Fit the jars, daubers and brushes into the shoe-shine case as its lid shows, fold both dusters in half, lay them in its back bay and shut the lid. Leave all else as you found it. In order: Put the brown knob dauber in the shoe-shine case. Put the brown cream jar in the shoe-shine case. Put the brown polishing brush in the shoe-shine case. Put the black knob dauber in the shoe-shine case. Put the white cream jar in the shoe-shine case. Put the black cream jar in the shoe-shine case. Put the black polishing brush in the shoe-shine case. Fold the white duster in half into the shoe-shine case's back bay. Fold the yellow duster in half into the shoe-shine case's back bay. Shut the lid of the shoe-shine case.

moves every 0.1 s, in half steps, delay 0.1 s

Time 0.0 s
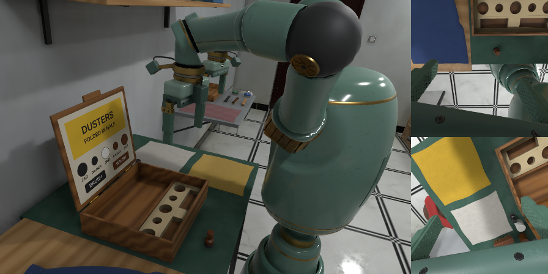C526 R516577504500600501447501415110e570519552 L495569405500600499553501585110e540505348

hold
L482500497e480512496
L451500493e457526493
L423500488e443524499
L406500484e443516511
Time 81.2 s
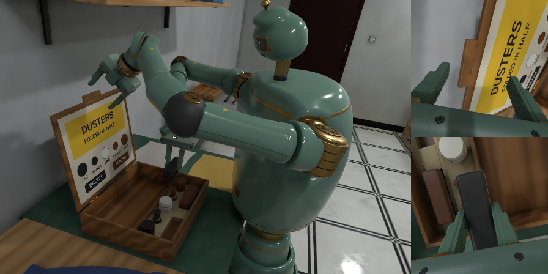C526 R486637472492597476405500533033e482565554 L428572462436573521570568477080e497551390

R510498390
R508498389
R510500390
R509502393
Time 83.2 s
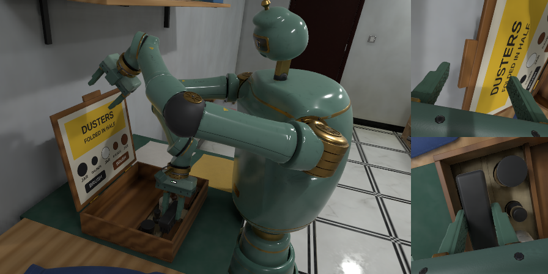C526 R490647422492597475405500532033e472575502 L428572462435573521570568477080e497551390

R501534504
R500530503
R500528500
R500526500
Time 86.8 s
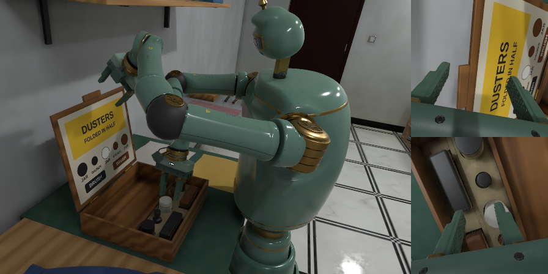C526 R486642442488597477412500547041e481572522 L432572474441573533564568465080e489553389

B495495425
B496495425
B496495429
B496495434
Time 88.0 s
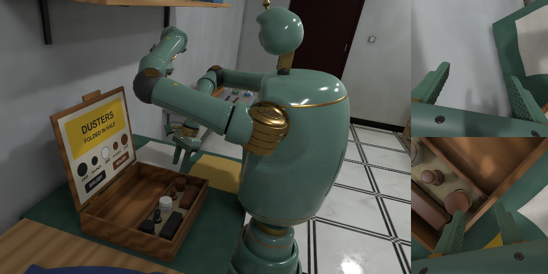C526 R491642486480597484438500579041e521572563 L454572537459573554545568442080e471553439

hold
hold
hold
R497500532503494500511
R490502567506488498500
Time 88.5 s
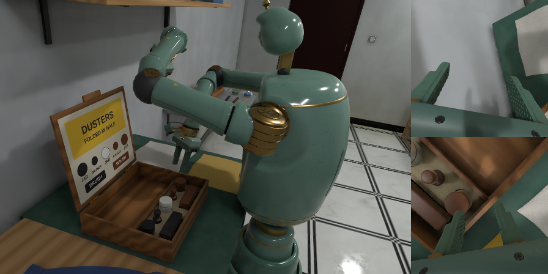C526 R490642486480597484438500578041e521572563 L454572537459573554545568442080e471553439

R486504593507482496500
R481502602509480495500 L503504500499500499472
R482502604509480495500 L502528493496494493500
R482504607510480496500 L502556485491490484500
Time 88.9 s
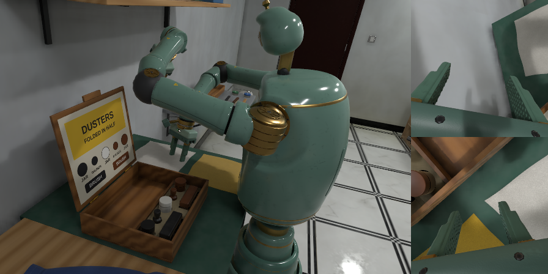C526 R486643509485598488427498568052e529568576 L454574537460575553547566442052e471553439

R482504607510480496500 L503576482489486478500
R483504608509480495500 L503586479487484474500
R484502605509480495500 L504592478485482474500
R482502607509478495500 L504592478483480475500
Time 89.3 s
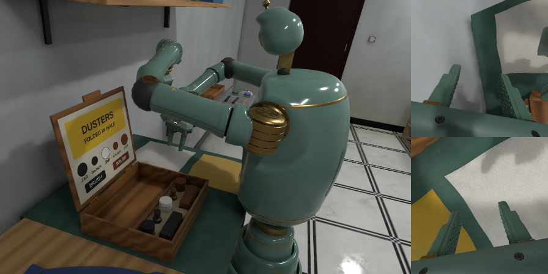C526 R483644530490599491418496558052e535565583 L455590533468584543562553442052e470558439

R482502607507478493500 L504592478483480475500
R482502607507480493500 L504590478484480476500
R482502607509480495500 L504590478483480478500
R484504602509480495500 L506590476481480479500
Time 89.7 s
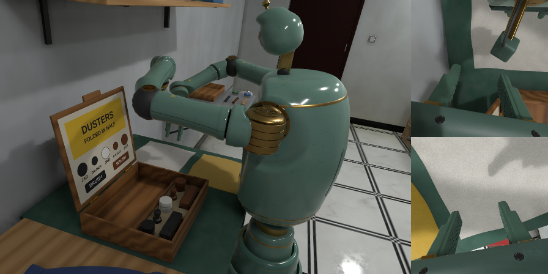C526 R479645553495600496410498544052e541564588 L456610528479594528578534448052e470564441

R485504591506482495500 L506590476481480479500
R488502574506484495500 L504588478481480479500
R493500541 L504590478480480480500
R498498513 L504588478480480483500
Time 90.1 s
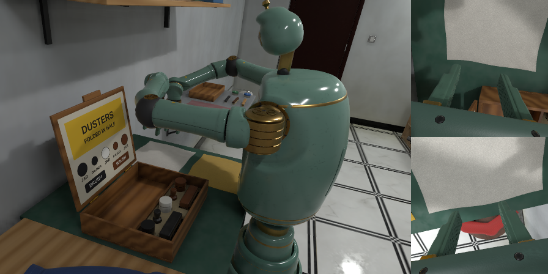C526 R476646571500600499405500532052e542564589 L457632523492599510590511459052e472574446

L504578480482482486500
L504560486488486489500
R501500499 L503534492493492495500
hold
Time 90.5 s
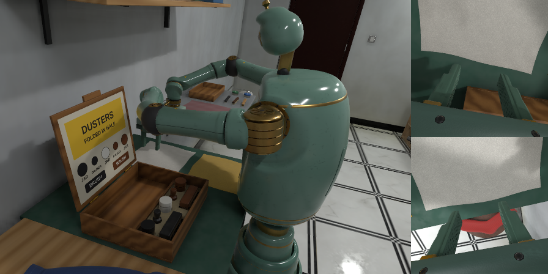C526 R476646571500600500405500532052e542564589 L458645520500600500595500468052e474580450

hold
hold
R501528501 L500530500
R502560506 L500560500
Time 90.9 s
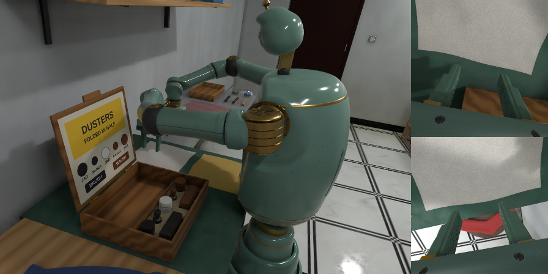C526 R476646571499600500405499532052e542564589 L458646519500600500595500468052e474581450

R502578509 L501580501
R502580509 L500582503500498500500
R501566504 L501568501
R501548501 L500548500
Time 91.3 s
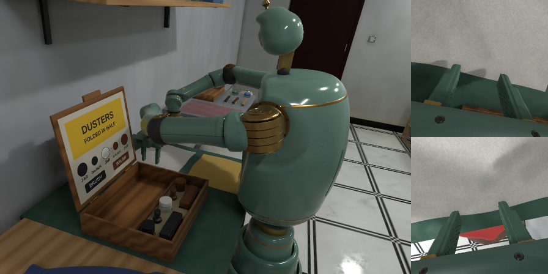C526 R476664573500600500405500532052e539575586 L458665520500600499595499469052e479592454

R501530499 L500532500
R501520499 L500522500
R501510499
R500506500 L503504500
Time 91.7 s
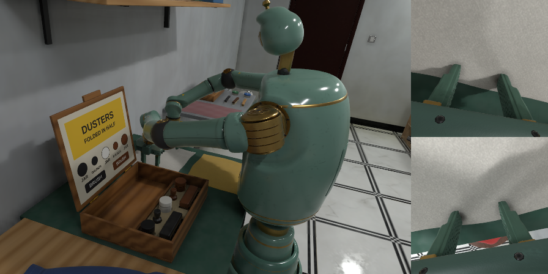C526 R476668573500600500405500532052e539578586 L458669519500600499595500468052e481594455

hold
hold
hold
R500504497500500500490 L503504503501500499490
R500502497500500500490 L503502503501500499490
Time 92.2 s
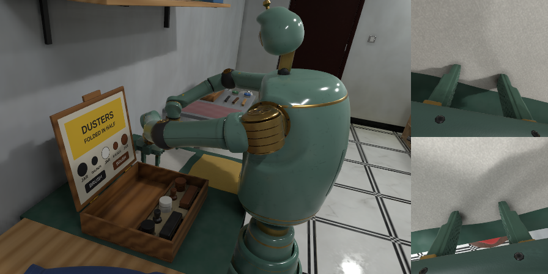C526 R476668573500600500405500532043e539578585 L458669520500600500595500468045e481594455

R499502496500498500490 L503502503500500500490
R499504496500498500490 L503502503500500500490
R499504496500500500490 L503502503500500500490
R499502496499500501490 L501502504500500500490
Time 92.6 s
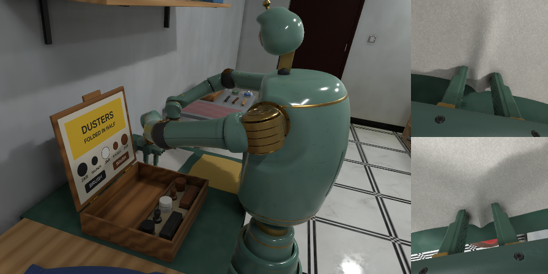C526 R476668572500600500405500532025e538578585 L458669520500600499595500468027e481594455

R499502496499500501490 L501502504501500499490
R499504496500500500490 L503502503501500499490
R499504496500500500493 L503502503500500500492
R499502496500500500493 L501502501500500500493
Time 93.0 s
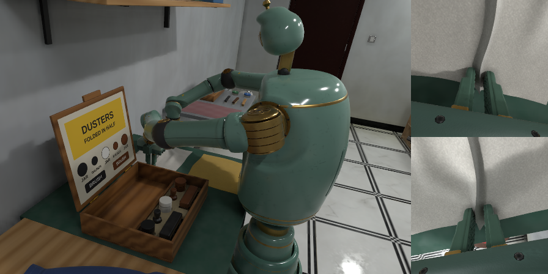C526 R476668572500600500405500532006e538578585 L458669521500600500595500468008e481594456

hold
R500504500500500500495 L500502500501500499495
R500500500 L500500500
R500488500 L500488500500500500500
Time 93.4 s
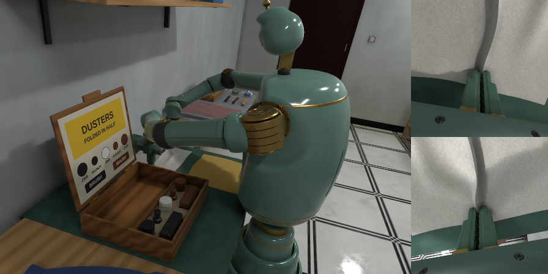C526 R476668572500600501405500532003e538578585 L458669521500600500595500468002e481594456

R500470500 L501470499
R501448499 L501448499e481468487
R501440499 L501440499e481462487
R501460499 L501460499
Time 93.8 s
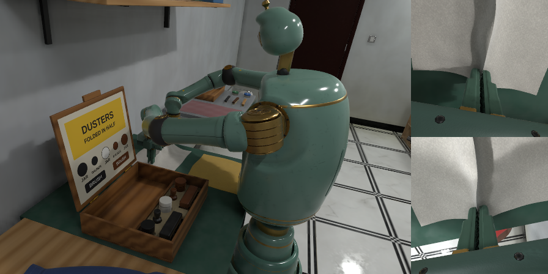C526 R476661572499600501405499532003e539574586 L458662521500600500595500468002e479591454

R500486500499500499500
hold
hold
R509466495 L505466488501500501500
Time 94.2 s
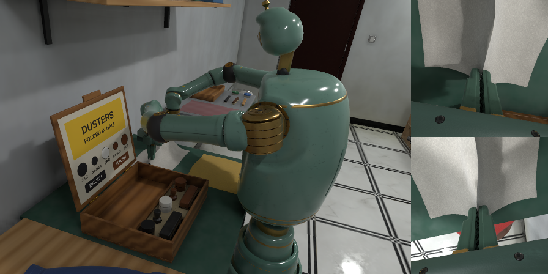C526 R476658572500600500405500532003e540571587 L458659521500600500595500468002e478588453

R516434491500500503500 L511432477
R519412483 L516412473500500503500
R518406478501498501500 L520408477
R517404477 L521404479499500501500
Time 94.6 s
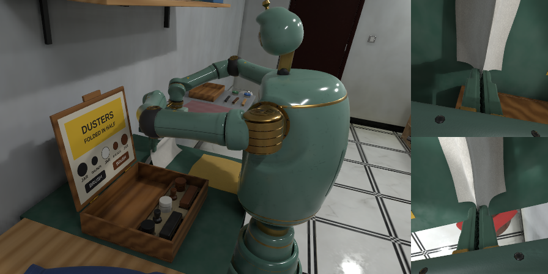C526 R479644569498600500405498532003e543564590 L461644517498600501595502469002e473581447

R517406474500500500500e518440503 L520404477
R513408467500500503500 L516408470500498503500
R508414455 L511414458500498503500
R498436435501498501500 L498436435500500503500
